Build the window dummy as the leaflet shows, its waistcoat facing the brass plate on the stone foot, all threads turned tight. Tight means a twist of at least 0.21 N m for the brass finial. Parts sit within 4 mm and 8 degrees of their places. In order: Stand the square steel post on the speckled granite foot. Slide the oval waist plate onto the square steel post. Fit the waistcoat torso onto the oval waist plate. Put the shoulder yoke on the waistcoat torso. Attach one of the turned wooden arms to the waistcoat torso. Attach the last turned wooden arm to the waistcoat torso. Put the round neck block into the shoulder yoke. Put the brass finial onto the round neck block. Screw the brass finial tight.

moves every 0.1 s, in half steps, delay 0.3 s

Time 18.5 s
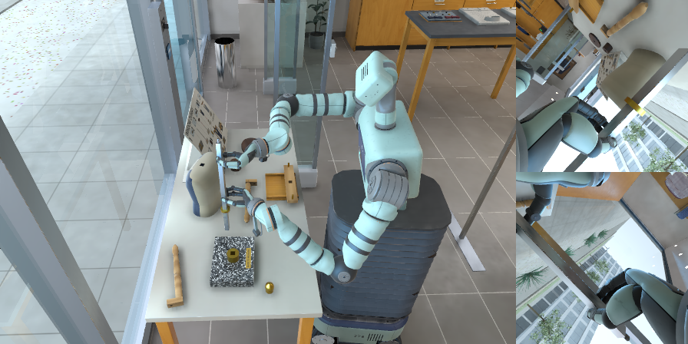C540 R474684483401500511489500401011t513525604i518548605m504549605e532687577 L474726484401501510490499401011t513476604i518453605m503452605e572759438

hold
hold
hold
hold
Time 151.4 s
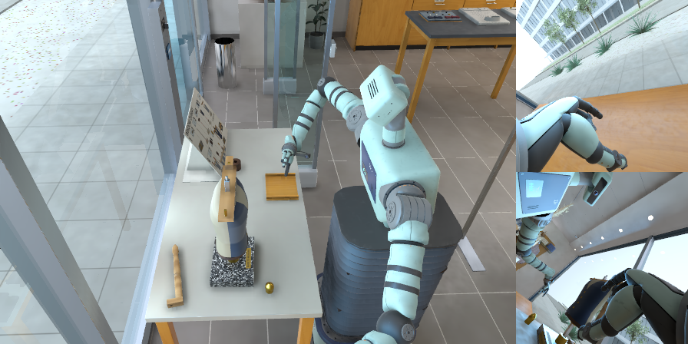C540 R530742545475544414482410459043t513501605i513577605m505537562e577693627 L502768329485598514570500571045t513500605i513421605m505463563e591732373

R577518553524520490500
R577518553525520488500
R571516547524518490500
R561512540521516493500
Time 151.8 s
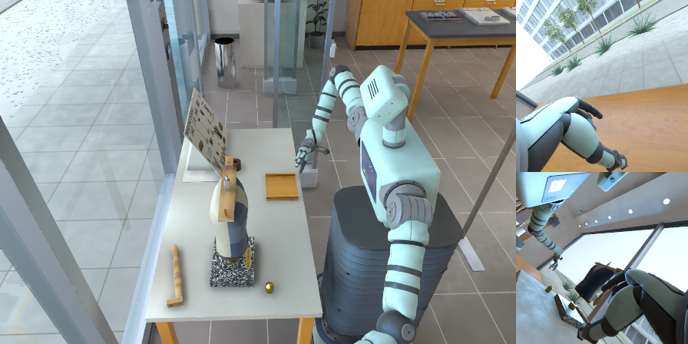C540 R546749557464562430468421447043t513501605i513577605m505537562e590681629 L502768329485598514570500571045t513500605i513421605m505463563e591732373

R544508529514510494500
R527506518508506494500
R514502508
hold
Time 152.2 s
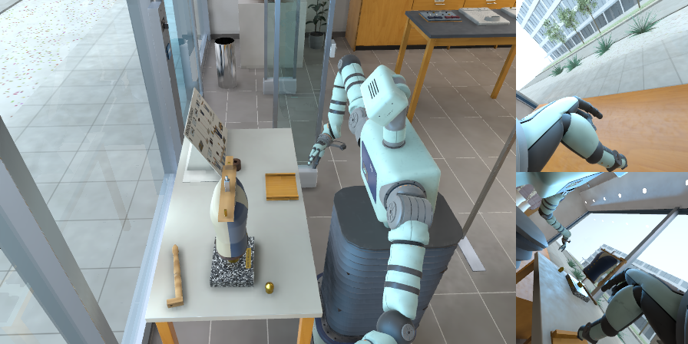C540 R560753567460575447455434440043t513501605i513577605m505537562e597669627 L503768329485598514570500571045t513500605i513421605m505463563e591732373

hold
R500498500501500501500
hold
hold
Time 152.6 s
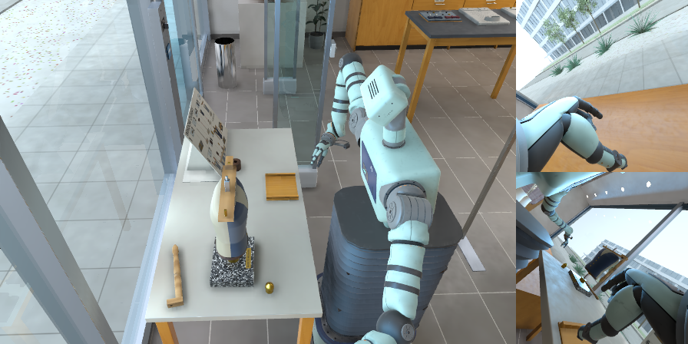C540 R562754569461577449453436440043t513501605i513577605m505537562e598667626 L502768329485598514570500571045t513500605i513421605m505463563e591732373

hold
hold
hold
R500498500
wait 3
B500500497
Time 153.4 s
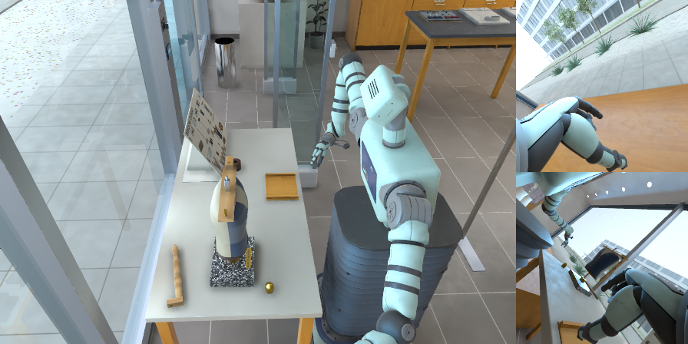C540 R562754568461577450453436439043t513501605i513577605m505537562e598667626 L502768329485598514570500571045t513500605i513421605m505463563e591732373

B500500487
B499500473
B499499460
B499499448
B499499438
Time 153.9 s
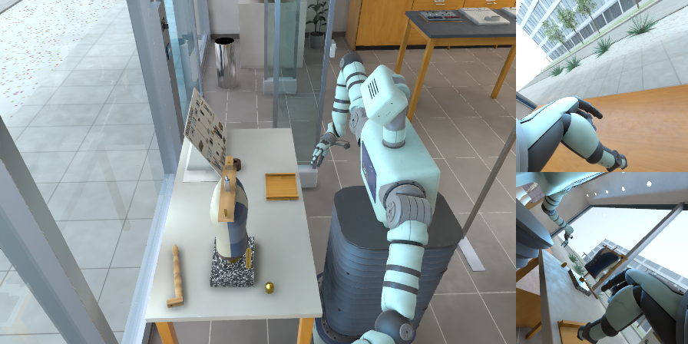C540 R563754569460577450452436440043t513501605i513577605m505537562e600667627 L500768331486598515571500570045t513500605i513421605m505463563e589732374

B499499432
B499499429
B498499427
B498499429
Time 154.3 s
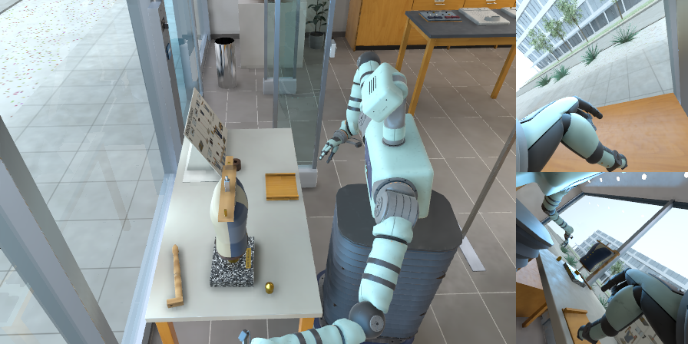C540 R575754578453577457443436448043t513501605i513577605m505537562e621667629 L477768352488598517581500559045t513500605i513421605m505463563e571732381

B499500434
B499500442
B499499452
B499499464
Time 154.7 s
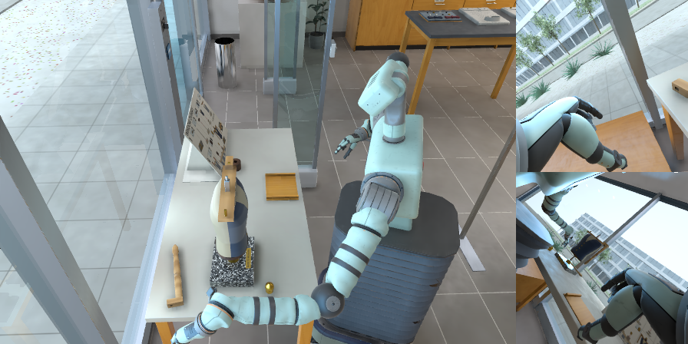C540 R597754587444577470433436463043t513501605i513577605m505537562e657667625 L447768392492598519593500537045t513500605i513421605m505463563e543732399

B500500478
R501498499
hold
hold
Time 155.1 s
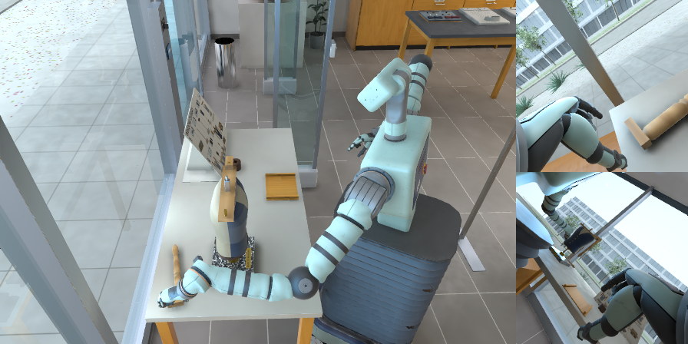C540 R609754590440577477428436472043t513501605i513577605m505537562e670667621 L435768415495598520597500525045t513500605i513421605m505463563e534732408

hold
hold
hold
L501504501
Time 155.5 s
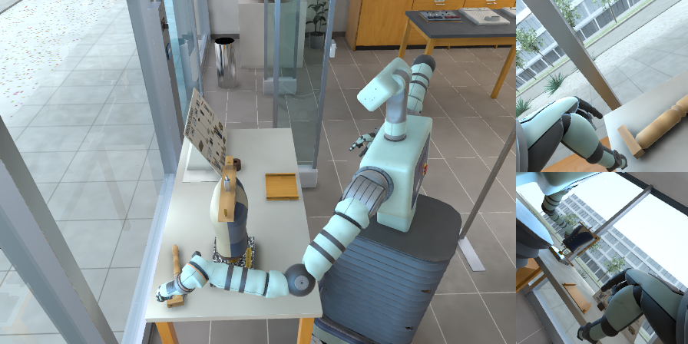C540 R610754590440577478428436473043t513501605i513577605m505537562e672667620 L434768418495598520597500524045t513500605i513421605m505463563e532732409

L500512506
L497522509
L497532511
L497538514
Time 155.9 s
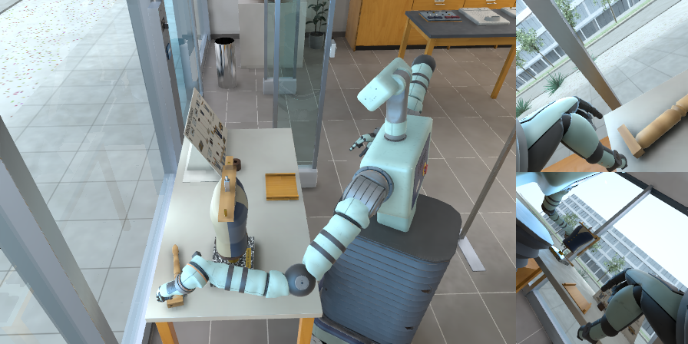C540 R610754590440577478428436473043t513501605i513577605m505537562e672667621 L434768418495598520597500524045t513500605i513421605m505463563e533732409

L496540513
L499534510
L500524506
L501514501
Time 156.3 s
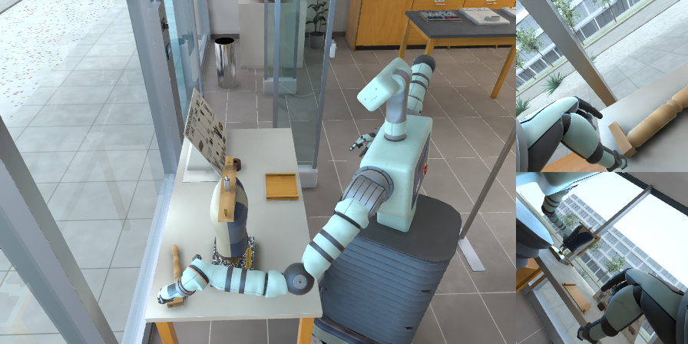C540 R610754590440577478428436473043t513501605i513577605m505537562e672667621 L433776420495598520597500524045t513500605i513421605m505463563e532734412

L501506501501502501500
hold
L503498500500500500500
hold
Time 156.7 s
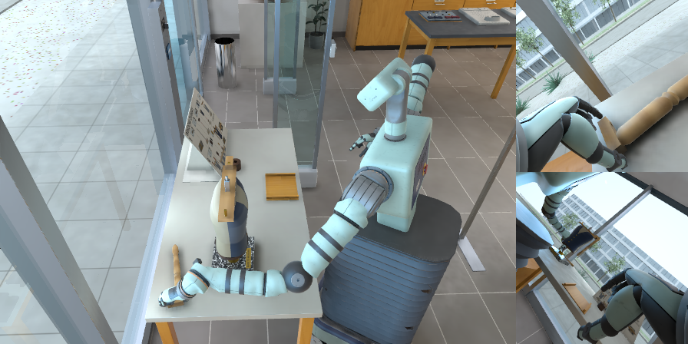C540 R610754590440577478428436473043t513501605i513577605m505537562e672667621 L433782422495598520597500524045t513500605i513421605m505463563e531736415

Lt500497500i500506500
hold
Li500506500
Lt500497500i500506500
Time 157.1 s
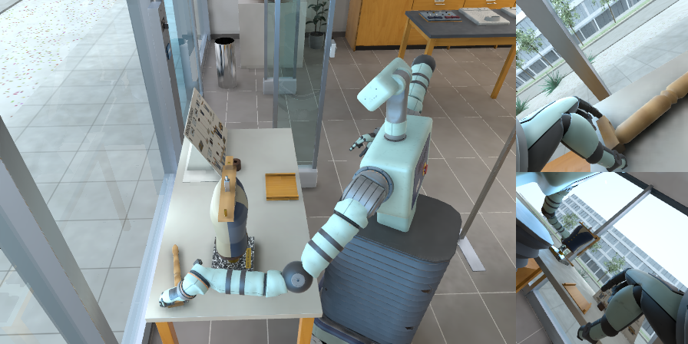C540 R610754590440577478428436473043t513501605i513577605m505537562e672667621 L433783422495598520597500523045t513500605i513421605m505463563e531736415

Li500506500
Lt500497500i500505500
Li500505500
Lt500497500i500505500
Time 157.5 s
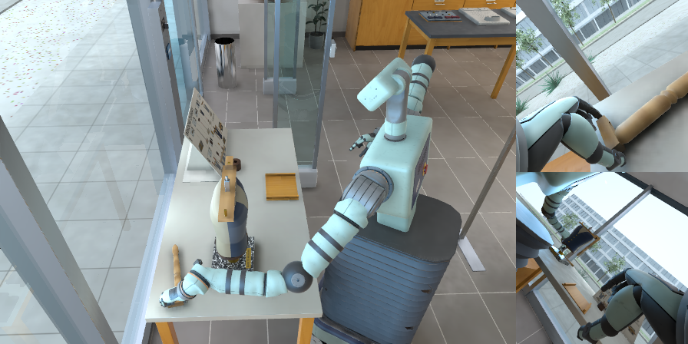C540 R610754590440577478428436473043t513501605i513577605m505537562e672667621 L433783422495598520597500523039t513497605i513428605m505463563e531736415

Lt500499500i500503500m500500499
Lt500495500i500506500m500500498
Lt500490500i501509499m500500497
Lt500489500i501510499
Lt500488499i501511498m500500497
hold
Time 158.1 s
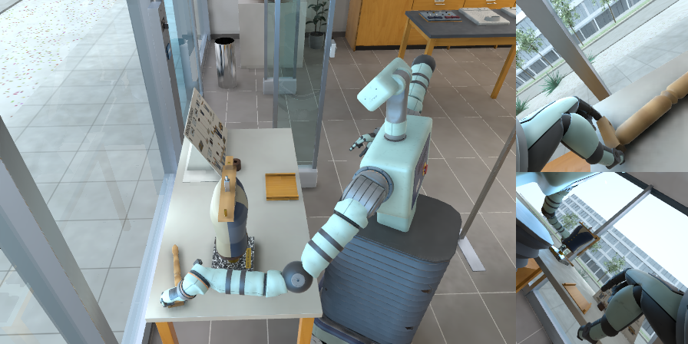C540 R610754590440577478428436473043t513501605i513577605m505537562e672667621 L433783422495598520597500523033t513495605i513434605m505463561e531736415

L500494500m500500497
L500488500
L503480500
L503470500m500500498
L501458499
L501444499
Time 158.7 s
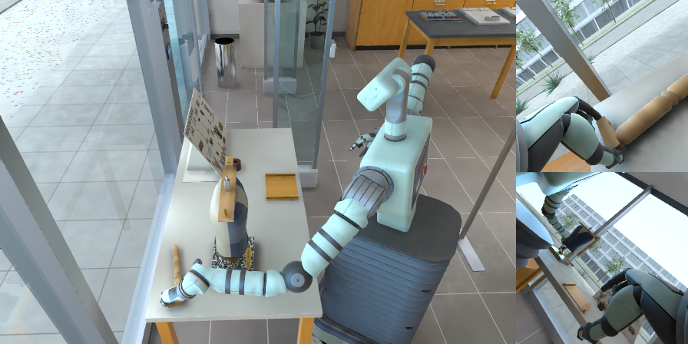C540 R610754590440577478428436473043t513501605i513577605m505537562e672667621 L433782422495598520597500523033t513494604i513435605m505463557e531736415

L503430500t501488500m500500498
L503422500
L501416499
L501410499m500499498
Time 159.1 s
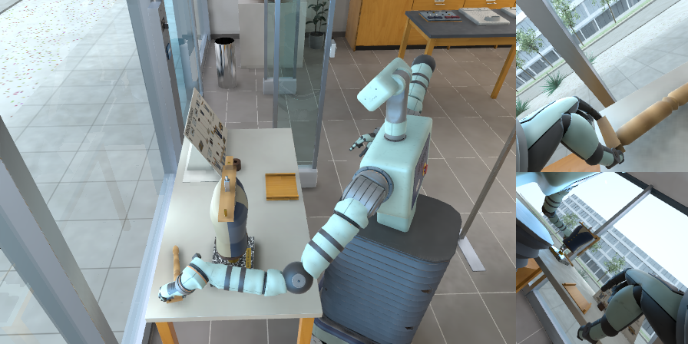C540 R610754590440577478428436473043t513501605i513577605m505537562e672667621 L433774422495598520597500523033t512494604i513435605m505463555e531734413

L503410500
L503410500499500499500
L503410500496500499500
L501412501491500497500
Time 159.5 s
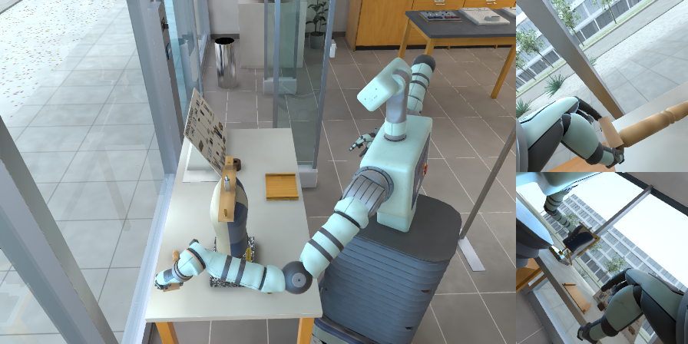C540 R610754590440577478428436473043t513501605i513577605m505537562e672667621 L433756422495598520597500523033t513494605i513435605m505463554e530728409

L500412503489500497500
L501412501484500496500
L503418503482500496500
L503428503484500496500
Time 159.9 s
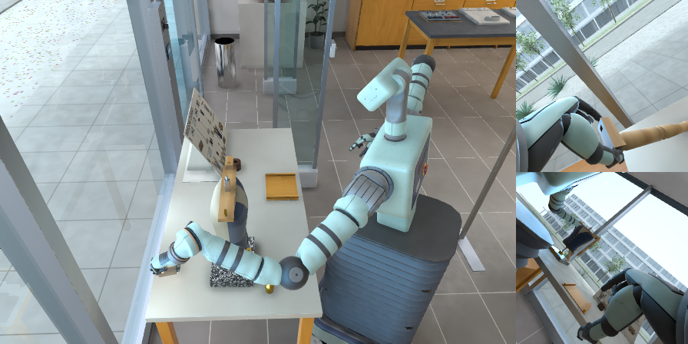C540 R610754590440577478428436473043t513501605i513577605m505537562e672667621 L433737422496599516597500524033t513494605i513435605m505462552e526719407

L501442501489500497500
L501460501491500497500
L503476500
hold
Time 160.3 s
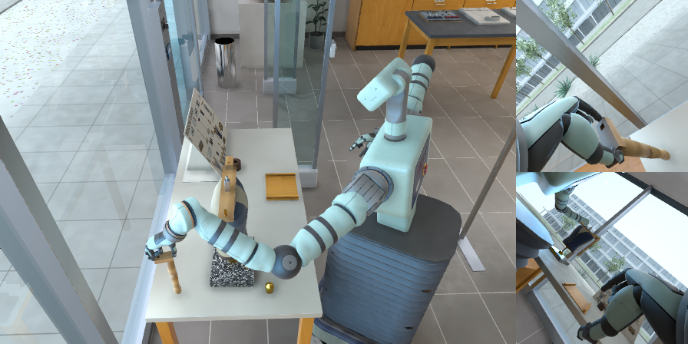C540 R610754590440577478428436473043t513501605i513577605m505537562e672667621 L433720422499600504597500524033t513494605i513435605m505462552e521708408

L501496499
L501496499499500501500
hold
hold
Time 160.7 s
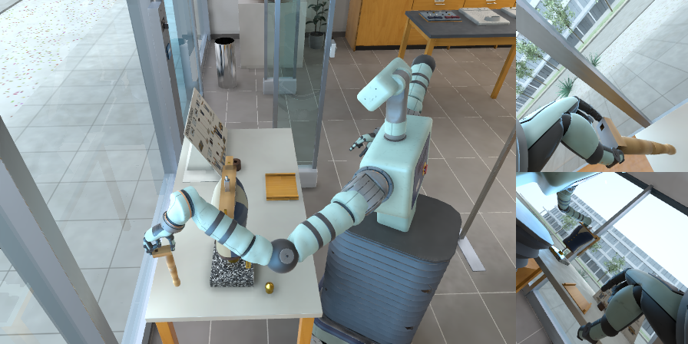C540 R610754590440577478428436473043t513501605i513577605m505537562e672667621 L433715422500600500597500524033t513494605i513435605m505462552e519705410

hold
hold
L503496503
hold
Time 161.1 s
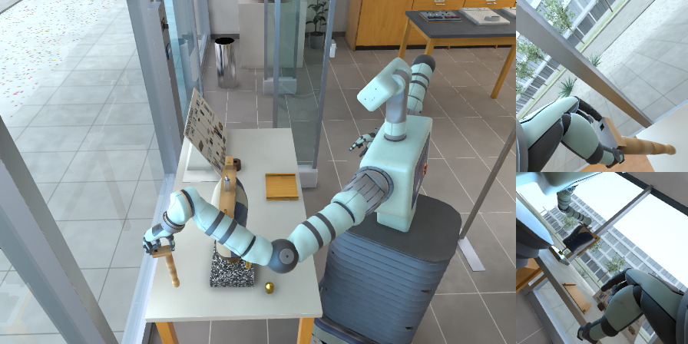C540 R610754590440577478428436473043t513501605i513577605m505537562e672667620 L433715422500600500597500524033t513494605i513435605m505462552e519705410

hold
hold
R503494500 L503492500
R503480500e504486499 L504478499e501480501
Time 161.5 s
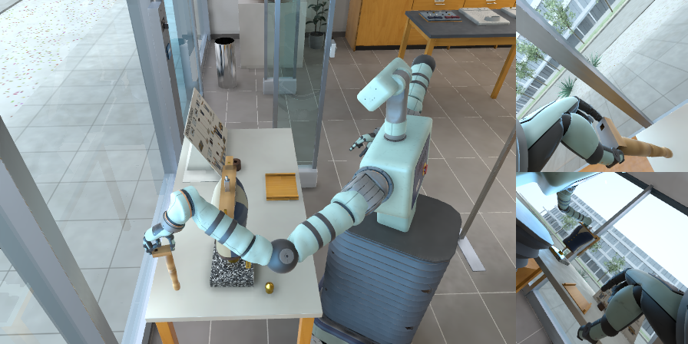C540 R610754590440577478428436473043t513501605i513577605m505537562e672667620 L433715422500600500597500524033t513494605i513435605m505462552e519705410

R501464499501500501500e510472498 L506460497501500501500e507458499
R504452499e514462497 L506446497e507442499
R506446500e514454494 L506442500e503440503
R503446500e514454491 L503444500e503442506
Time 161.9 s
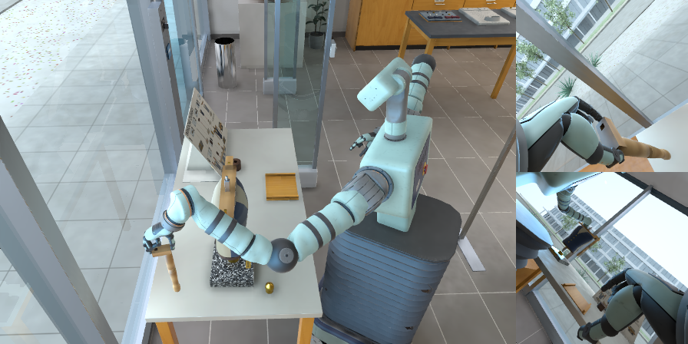C540 R610752590440577478428436473043t513501605i513577605m505537562e672665620 L433713422500600500597500524033t513494605i513435605m505462552e519703410

R500452500e514460494 L501452501e503450506
R500458500e513464496 L499456501e503454506
R500462500e511470497 L500462500e503458506
R503462500e511468497 L503462500e503460506
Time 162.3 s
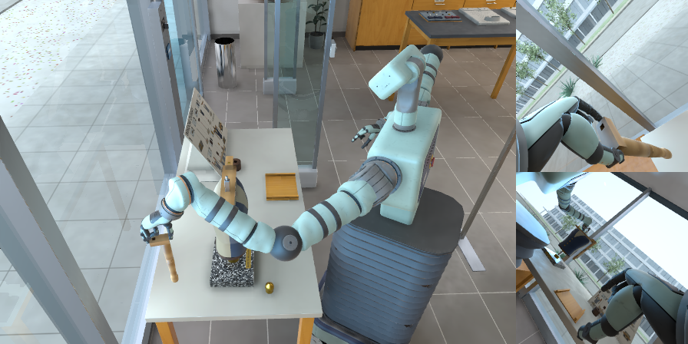C540 R611741590439577478429436472043t513501605i513577605m505537562e675654618 L433701422499600500597501524033t513494605i513435605m505462552e520690410

R503462500e511468497 L501462501e501460507
R503470500e511478500 L501470501e501464507
R501484501499500499500e509492503 Le503478506
R500496500e503500503 L501498501
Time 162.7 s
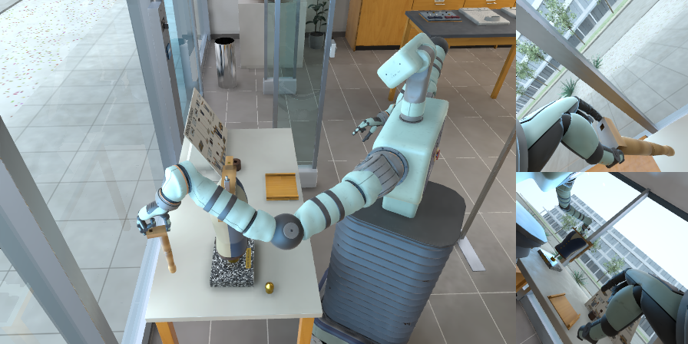C540 R610731590440577478428436472043t513501605i513577605m505537562e678645617 L433692422499600500597501524033t513494605i513435605m505462552e521678411

hold
L501496499499500499500
L501492499
R504496499
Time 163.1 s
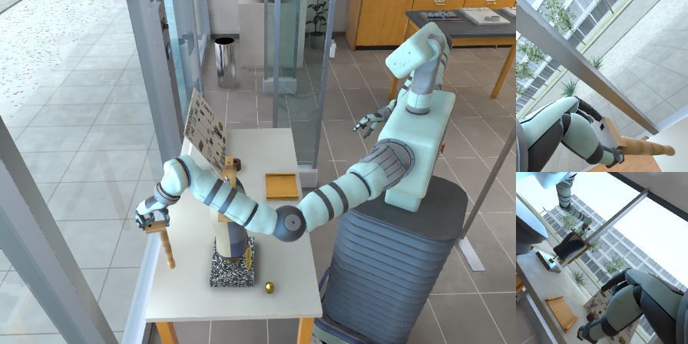C540 R610729590440577478428436473043t513501605i513577605m505537562e680644618 L433690422499600500597501524033t513494605i513435605m505462552e522676412

B500500505
B500500517
B500500531
B501500544
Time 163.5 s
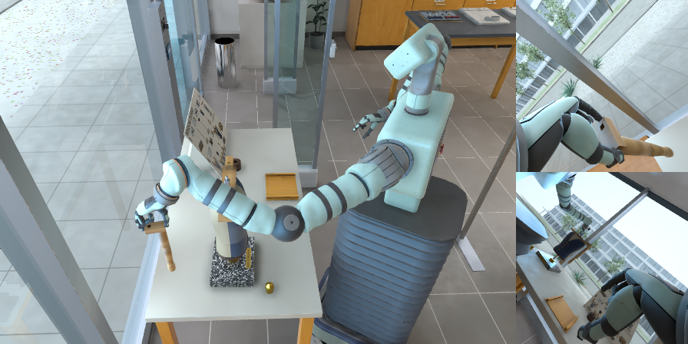C540 R610729590440577478428436473043t513501605i513577605m505537562e679644618 L433690422500600500597500524033t513494605i513435605m505462552e521676412

B501500555
B501501564
B501501569
B501500572
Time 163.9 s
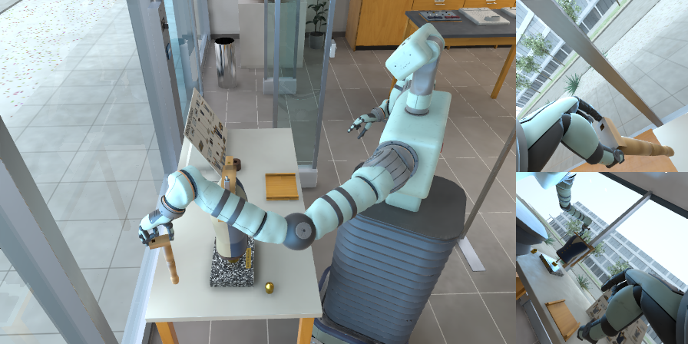C540 R602729589442577473431436467043t513501605i513577605m505537562e669644622 L440690406500600500595500532033t513494605i513435605m505462552e529676403

B500500573
B500500570
L504494501 B501500564
B501500556
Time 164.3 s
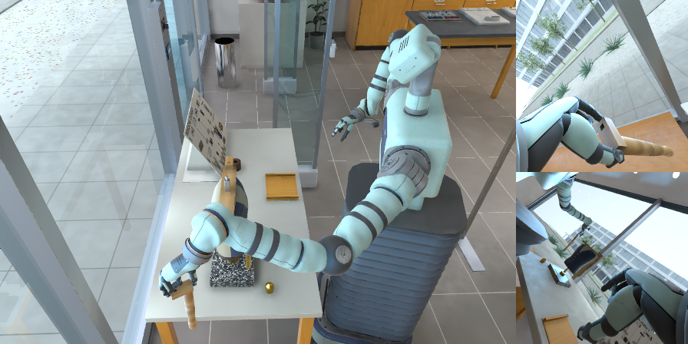C540 R583729582449577461439436453043t513501605i513577605m505537562e641644629 L462690370500600500586500551033t513494605i513435605m505462552e550676386

B501501546
B500501533
B500500519
hold
